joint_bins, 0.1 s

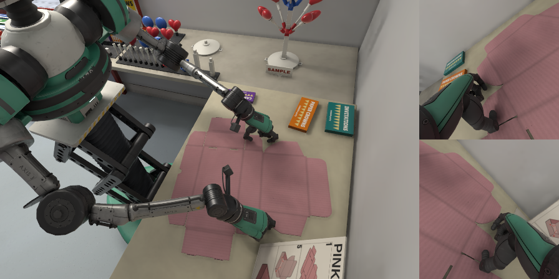R joints 53 24 -63 62 39 -49 28, 621 -129 5, -5 -1 -100, 98 20 -5, 33, tips 15 14 109, 15 80 110, 6 43 74, -10 40 66, -22 39 60. L joints 30 26 -38 84 12 -66 46, 560 188 5, -4 -2 -100, -98 -20 5, 33, tips 16 -14 110, 16 -80 110, 6 -43 74, -10 -40 66, -22 -39 60. Torso joints 309. Base. Camera 670 -374 773, -30 53 -79, 92 37 -11

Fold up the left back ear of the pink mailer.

128 127 128 126 128 129 127 88 128 128 128 128 128 128 128 128 128 128 128 128 128 128 128 128 127 128 126 128 129 128 88 128 128 128 128 128 128 128 128 128 128 128 128 128 128 128 128 128 128 128
